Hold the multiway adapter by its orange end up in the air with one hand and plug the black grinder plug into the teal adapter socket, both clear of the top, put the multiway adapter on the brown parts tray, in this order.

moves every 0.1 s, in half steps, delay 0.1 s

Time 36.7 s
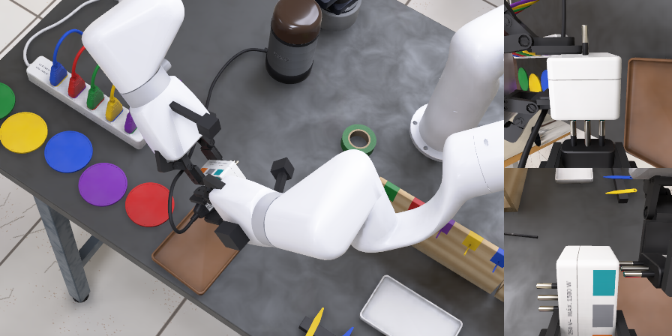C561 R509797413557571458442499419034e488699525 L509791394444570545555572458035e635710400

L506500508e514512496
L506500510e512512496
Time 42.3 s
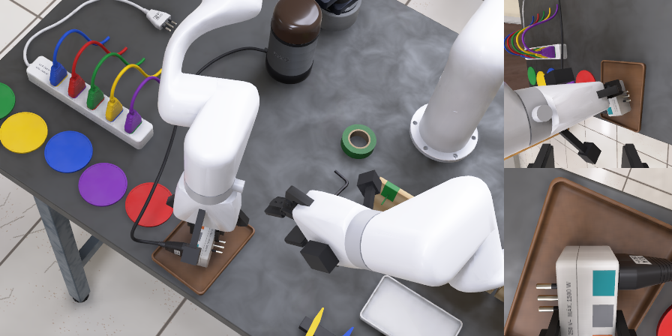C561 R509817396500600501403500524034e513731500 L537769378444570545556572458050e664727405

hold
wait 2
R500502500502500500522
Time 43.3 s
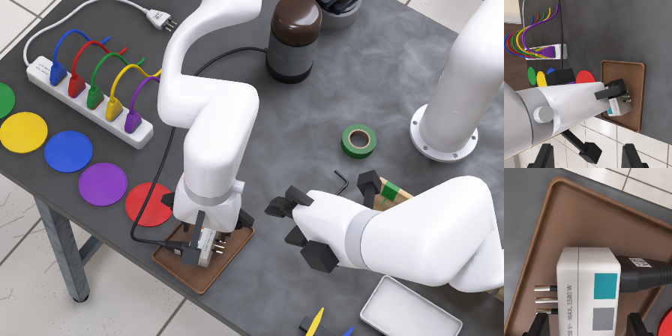C561 R509817396500600501403500524057e512731500 L537769378444570545555572458050e664727405

R500488500
R500470500
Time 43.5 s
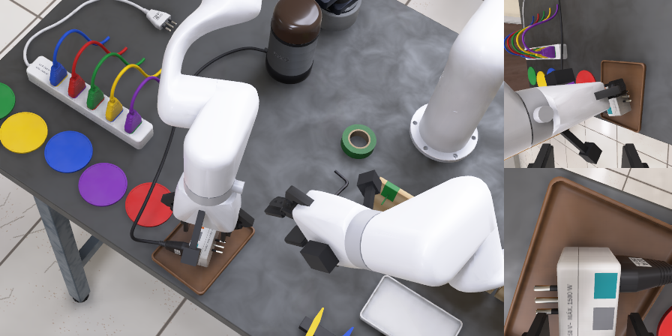C561 R509817396500600501403500524057e512731500 L537769378444570545555572458050e664727405

R500440500
R500416504
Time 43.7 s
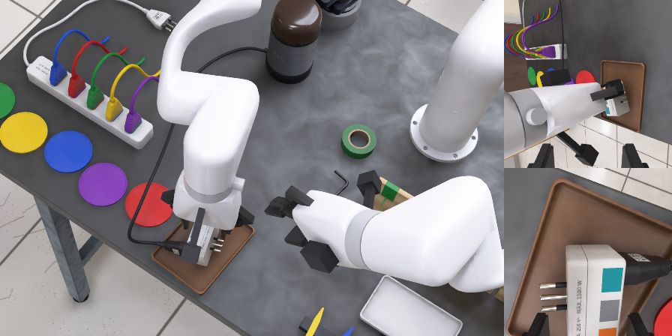C561 R509813396500600501403500524057e512730500 L537769378444570545555572458050e664727405

R494406520
R490412540
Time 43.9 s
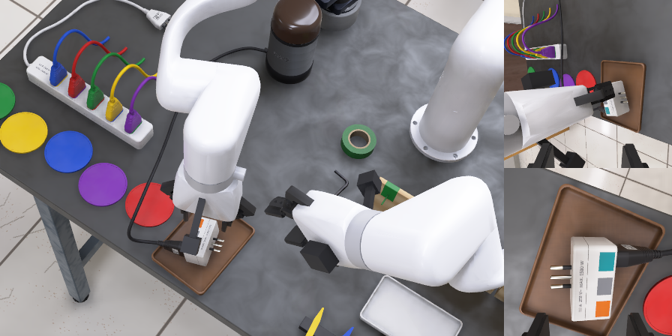C561 R509805397500600501403500524057e512727501 L537769378444570545555572458050e664727405

R484424564e512416560
R482428572
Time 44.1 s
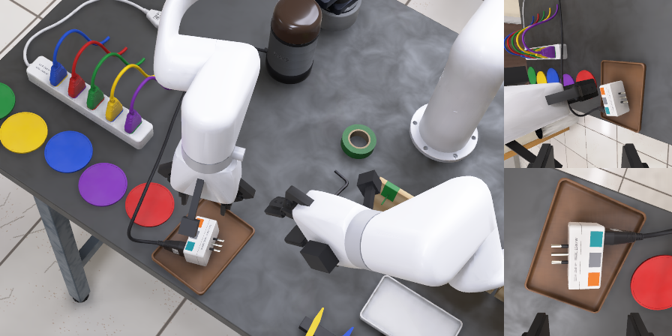C561 R508797401500600501403500524057e512721505 L537769378444569545555572458050e664727405

R486444562
R488464542
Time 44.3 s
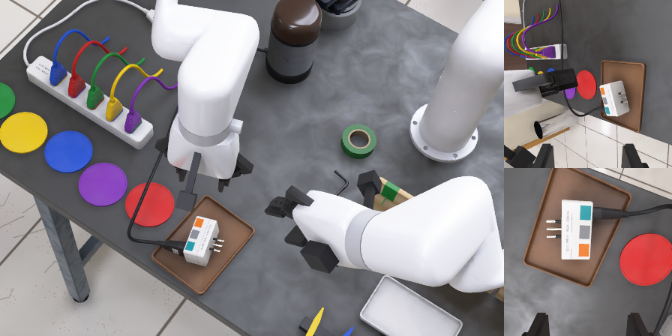C561 R507790408500600500403500524057e513712512 L537769378444569545555572458050e664727405

R496486522
hold
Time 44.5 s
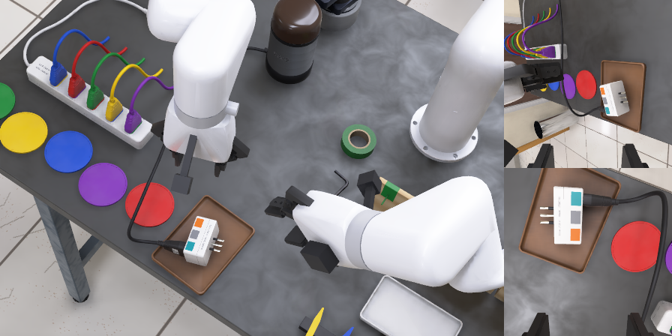C561 R506787412500600501403500524057e513707516 L537769378444569545555572458050e664727405

hold
hold
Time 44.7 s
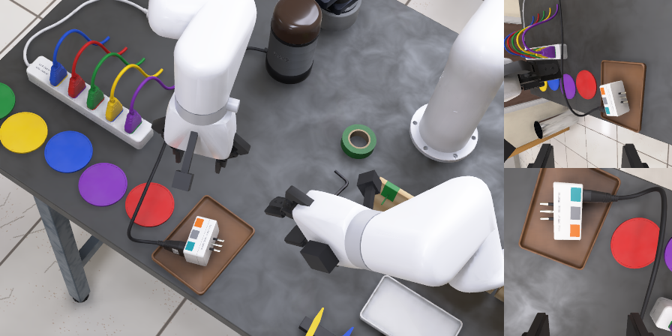C561 R505787412500600501403500524057e513707517 L537769378444569545555572458050e664727405

hold
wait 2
R502500498
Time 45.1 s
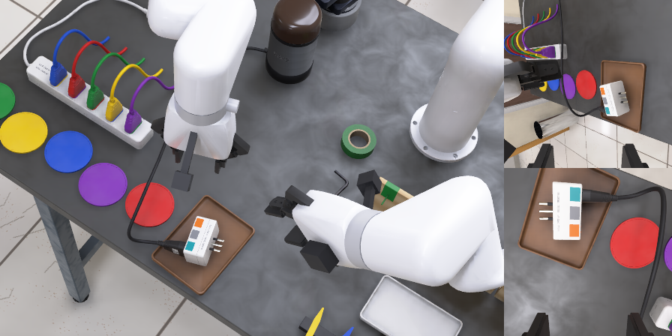C561 R505787412500600501403500524057e513707517 L537769378444570545555572458050e664727405

hold
hold
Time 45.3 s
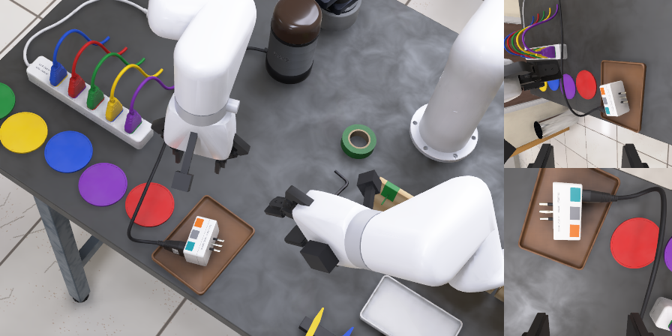C561 R506787412500600501403500524057e513707517 L537769378444570545555572458050e664727405

hold
hold
